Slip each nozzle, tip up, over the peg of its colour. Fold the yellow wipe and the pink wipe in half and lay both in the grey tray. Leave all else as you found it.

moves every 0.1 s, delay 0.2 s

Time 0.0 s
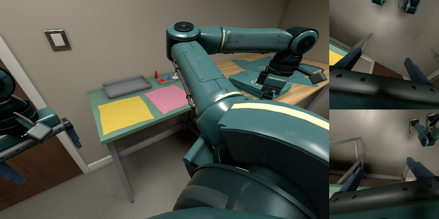C537 R581572349500600500438500422110e506520349 L425577296500600500439500421110e392532230 E449537

hold
B501499500
B502497499
B504494497
B506490495
B508487494
B510484493
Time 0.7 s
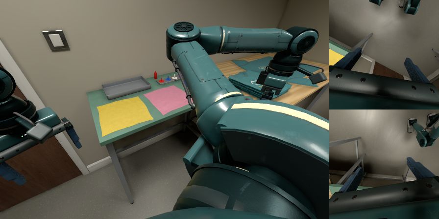C537 R581572350500600500438500422110e506520349 L425577297500600500439500421110e392532231 E449537

B512482491
B513479490
B515476489
B516474488
B518472486
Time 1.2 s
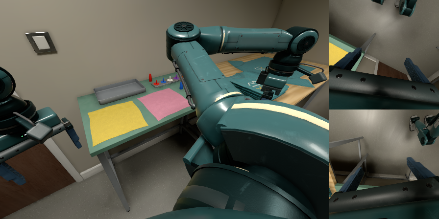C537 R581572350500600500438500422110e506520349 L425577297500600500439500421110e392532231 E449537

B519469485
B520468485
B522466484
B523464483
B523463483
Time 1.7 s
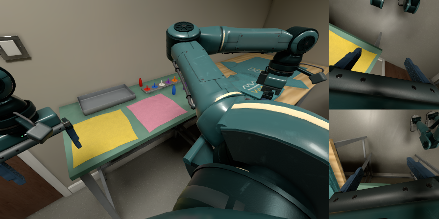C537 R581572350500600500438500422110e506520349 L425577297500600500439500421110e392532231 E449537

B523462483
B524462482
B524461482
B524461482
B524461482
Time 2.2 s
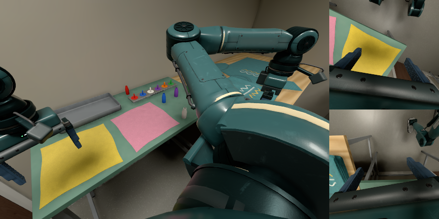C537 R581572349500600500438500422110e506520349 L425577297500600500439500421110e392532230 E449537

B524461481
B524461482
B523463483
B522465483
B522466484
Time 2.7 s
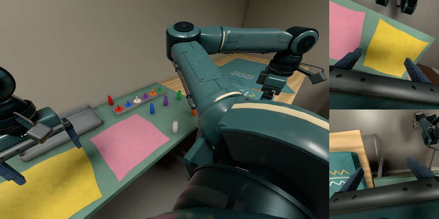C537 R581572349500600500438500422110e506520349 L425577296500600499439499421110e392532230 E449537

B521467484
B520468485
B518470486
B517473488
B515476489
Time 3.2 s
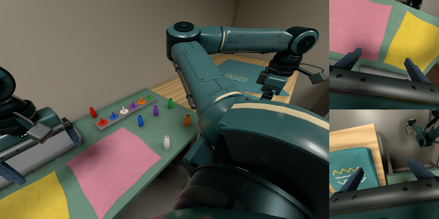C537 R581572349500600500438500422110e506520349 L425577296500600500439499421110e392532230 E449537

B514478489
B513480490
B511483492
B509486494
B507489495
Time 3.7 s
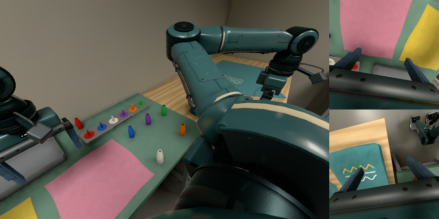C537 R581572349500600500438500422110e506520349 L425577296500600499439499421110e392532230 E449537

B505492496
B503495498
hold
hold
hold
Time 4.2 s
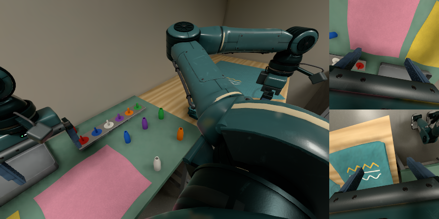C537 R581572349500600500438500422110e506520349 L425577296500600500439499421110e392532230 E449537

E510501
E534503
E567507
E597510
E614511
